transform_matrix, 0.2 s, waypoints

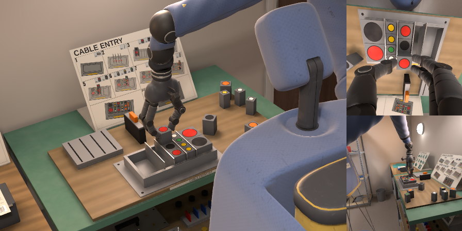R 698 33 1006, 1 5 -100, -8 100 5, 33, tips 0 -28 176, 15 28 178, -15 28 178. Camera -681 598 1972, 78 -34 -53, -44 -90 -7
matrix: -0.997 -0.076 0.009 0.698 -0.076 0.996 0.047 0.033 -0.012 0.047 -0.999 1.006; gripper: 0.033; thumb: 0.000 -0.028 0.176; index: 0.015 0.028 0.178; middle: -0.015 0.028 0.178

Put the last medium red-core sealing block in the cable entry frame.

matrix: -0.997 -0.076 0.007 0.698 -0.076 0.996 0.047 0.034 -0.011 0.046 -0.999 0.994; gripper: 0.019; thumb: 0.000 -0.005 0.167; index: 0.015 0.009 0.172; middle: -0.015 0.010 0.172
